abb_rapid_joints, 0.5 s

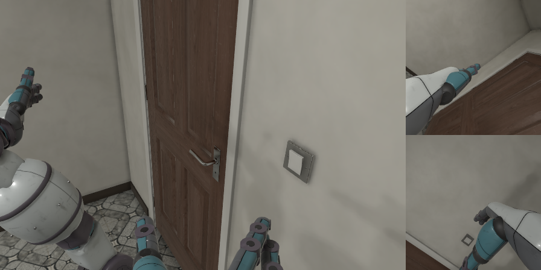R joints 144 41 -72 141 -141 89 -12, 578 44 1403, 59 80 -10, 81 -59 4, 119, tips 21 -14 152, 30 130 154, 6 130 155. L joints 94 17 27 140 -28 -111 63, 508 578 1383, 96 25 -12, 26 -96 7, 39, tips 85 -120 95, 37 -172 126, 6 -186 129. Torso joints 374. Camera 438 -176 1685, 46 74 -49, 86 -51 3
T_ROB_R: MoveAbsJ [143.8,40.5,-71.9,140.5,-140.6,88.7,-12.0], vmax, fine, tool0;
T_ROB_R: g_MoveTo 119.0;
T_ROB_R: Set_thumb [21.2,-13.5,151.9];
T_ROB_R: Set_index [30.0,129.5,153.6];
T_ROB_R: Set_middle [5.7,130.2,154.5];
T_ROB_L: MoveAbsJ [94.0,16.5,27.3,140.3,-27.8,-111.0,63.2], vmax, fine, tool0;
T_ROB_L: g_MoveTo 38.7;
T_ROB_L: Set_thumb [85.3,-119.9,95.0];
T_ROB_L: Set_index [36.9,-171.9,126.1];
T_ROB_L: Set_middle [6.4,-186.0,129.4];
Set_torso [373.8];

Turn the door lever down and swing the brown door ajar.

T_ROB_L: g_MoveTo 0.0;
T_ROB_L: Set_thumb [81.3,-119.5,97.8];
T_ROB_L: Set_index [33.0,-102.8,131.4];
T_ROB_L: Set_middle [6.5,-115.1,141.1];
